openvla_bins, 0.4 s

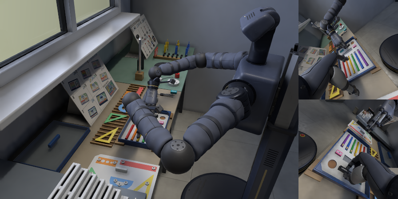R 19 78 1397, 0 85 53, -26 51 -82, 2, tips 15 35 124, 15 61 125, 6 44 67, -10 41 60, -21 40 54. L -34 124 1133, -4 85 52, -22 50 -83, 96, tips 15 12 123, 23 -103 125, 6 -106 125, -10 -40 66, -22 -39 59. Base. Camera 816, 3 -85 -52

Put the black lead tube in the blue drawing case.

128 128 128 128 128 128 19 127 123 129 127 134 129 128 128 128 128 128 128 128 128 128 128 128 128 128 128 128 169 128 113 128 128 141 127 128 142 128 128 128 128 128 128 128 128 128 128
